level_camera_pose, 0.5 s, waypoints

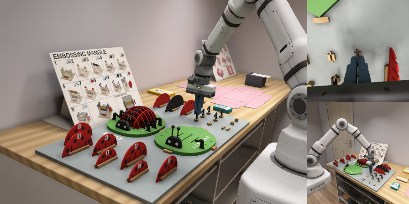R 223 403 1291, 0 100 0, -85 0 52, 2. Base. Camera 459, 3 28 96, 100 -10 0
R556601573500600500415500552002 B500500500

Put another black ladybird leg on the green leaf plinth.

R542597553500600500400500499000
